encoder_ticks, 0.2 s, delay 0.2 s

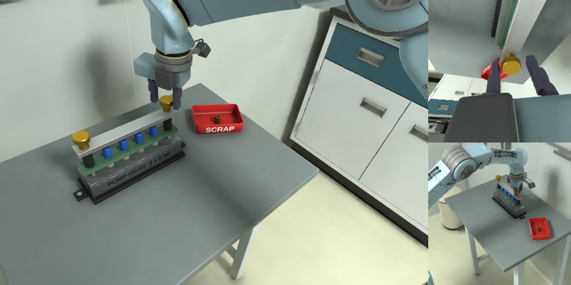R joints 6 54 22 65 -41 76 -122, 709 44 151, 0 -1 -100, 89 45 0, 41. Torso joints 530. Camera 297 335 527, 50 -52 -69, -65 -75 8
2122,2664,2298,2785,1577,2914,656,41,530

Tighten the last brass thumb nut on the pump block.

2146,2688,2354,2752,1520,2948,325,22,530
